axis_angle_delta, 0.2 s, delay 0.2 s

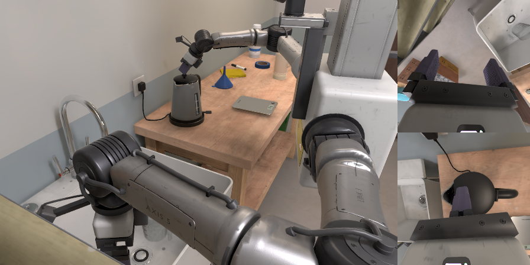R 589 -498 1143, 57 -9 -82, -16 -99 0, 0. L 410 484 1180, 4 -2 -100, 34 -94 3, 94. Base. Camera 201 786 1603, 20 -83 -51, -97 -24 0

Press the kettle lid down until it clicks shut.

right position: -3.3 0.4 4.1; rotation: -0.04 0.97 -0.24 1.3; gripper: 4.0
left position: -0.3 0.2 0.1; rotation: 0.51 0.86 0.01 0.2
base: 0.0 0.0 0.0
